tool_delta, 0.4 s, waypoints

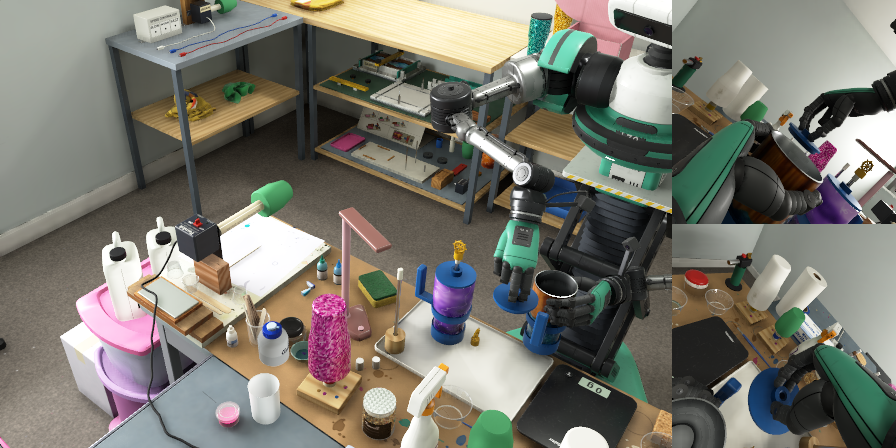R 357 825 930, 0 100 0, -34 0 -94, 16, tips 14 31 124, 24 61 124, 6 63 125, -10 43 56, -22 42 51. L 443 881 987, -99 4 16, 16 22 96, 70, tips 36 -6 123, 21 -93 124, 3 -89 125, -15 -86 122, -29 -85 110. Base. Camera 1051, 0 58 81, 100 0 0

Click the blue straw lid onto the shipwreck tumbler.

R540447485501500499486t501517494i499496499m499489495r500500500l500500500 L489506514500500500485t494440481i501539496m502520497r501509499l500501500
